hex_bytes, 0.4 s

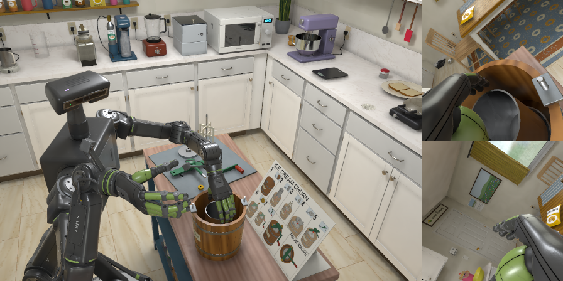R -65 492 611, 96 -15 23, 24 4 -97, 96, tips 15 -12 123, 21 106 124, 4 106 125, -13 107 122, -28 104 102. L 34 963 1021, 1 100 -1, -37 1 93, 96, tips 15 21 118, 21 -114 119, 4 -115 120, -13 -116 116, -28 -111 98. Base. Camera 1946, 1 54 84, 100 -1 0

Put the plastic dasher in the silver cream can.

8008008008008008000008008008008008008008008008008008008008008008008047FA4F2800800800000800800800800800800800800800800800800800800800800800800
